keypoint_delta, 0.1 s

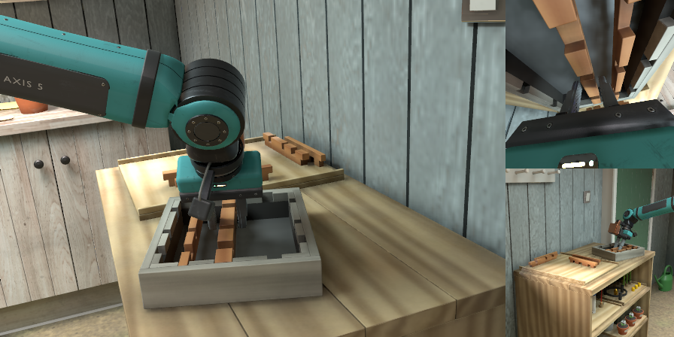R -61 294 696, -1 86 50, -100 -1 -1, 33. Camera 348, -2 30 95, 100 8 0

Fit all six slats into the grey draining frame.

R500488501
